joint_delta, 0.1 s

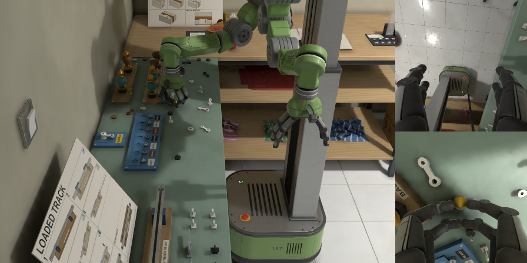R joints -30 3 29 64 140 119 18, 455 21 6, -1 0 -100, -88 48 1, 17, tips 18 -17 131, 18 16 131, -18 8 127, -18 -6 127. L joints 94 -31 92 56 111 158 -159, 54 566 209, 0 0 -100, 100 7 0, 126, tips 18 74 147, 18 -74 147, -18 -74 147, -18 74 147. Torso joints 747. Base. Camera 348 1728 1016, 0 -83 -56, -100 0 -1

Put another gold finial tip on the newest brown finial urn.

R506485534511473546448485t501503499i500495498m500503502r500497502 L500500501500500500500500 B500500500
